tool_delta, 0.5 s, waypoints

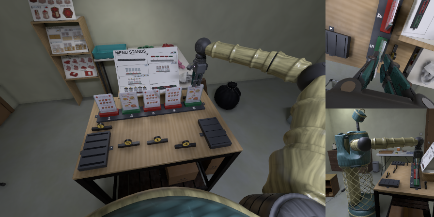R 217 500 759, 0 100 0, -16 0 99, 14. Base. Head -19 44. Camera 671, 0 69 72, 100 0 0

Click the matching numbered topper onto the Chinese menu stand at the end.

R537466478500500500506
